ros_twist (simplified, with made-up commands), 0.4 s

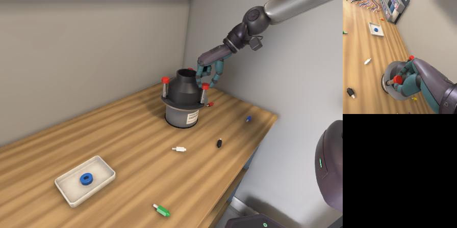R 522 -23 197, 0 -2 -100, 81 59 -1, 11, tips 15 29 124, 16 65 125, 6 45 63, -10 43 56, -22 42 51. Base. Camera 311 544 483, 42 -70 -58, -82 -56 8

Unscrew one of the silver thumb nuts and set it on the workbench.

twist: {linear: {x: -0.001, y: 0.002, z: 0.061}, angular: {x: 0.00, y: 0.00, z: 0.02}}
gripper: {position: 0.000}
thumb: {thumb_x: 0.000, thumb_y: 0.000, thumb_z: 0.000}
index: {index_x: 0.000, index_y: 0.000, index_z: 0.000}
middle: {middle_x: 0.000, middle_y: 0.000, middle_z: 0.000}
ring: {ring_x: 0.000, ring_y: 0.000, ring_z: 0.000}
little: {little_x: 0.000, little_y: 0.000, little_z: 0.000}
cmd_vel: {linear: {x: 0.000, y: 0.000}, angular: {z: 0.000}}
